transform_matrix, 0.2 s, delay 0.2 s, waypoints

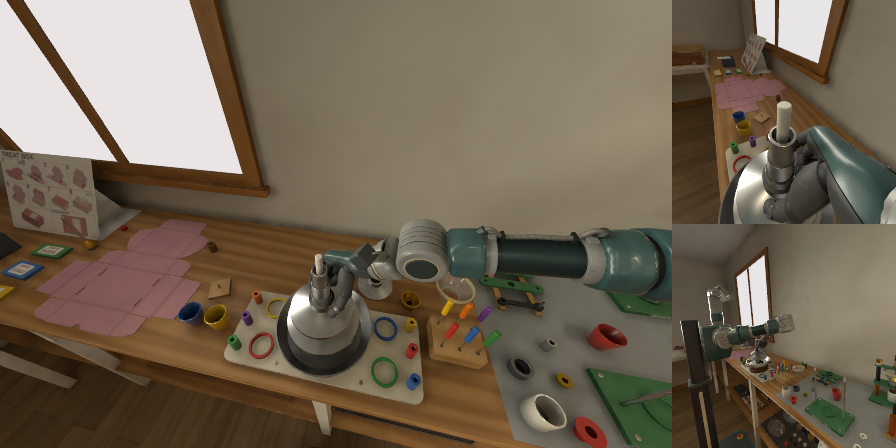R 366 101 203, -40 36 -84, 68 74 0, 43, tips 15 7 124, 15 86 125, 6 44 70, -10 40 61, -22 40 54. Base. Camera 135 17 607, 73 18 -66, 23 -97 0
matrix: -0.621 0.675 -0.397 0.366 0.572 0.737 0.359 0.101 0.535 -0.004 -0.845 0.203; gripper: 0.043; thumb: 0.015 0.007 0.124; index: 0.015 0.086 0.125; middle: 0.006 0.044 0.070; ring: -0.010 0.040 0.061; little: -0.022 0.040 0.054
base: 0.000 0.000 0.000

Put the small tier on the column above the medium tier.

matrix: -0.621 0.676 -0.397 0.387 0.572 0.737 0.359 0.084 0.535 -0.004 -0.845 0.232; middle: 0.006 0.044 0.074; ring: -0.010 0.040 0.065; little: -0.021 0.039 0.059
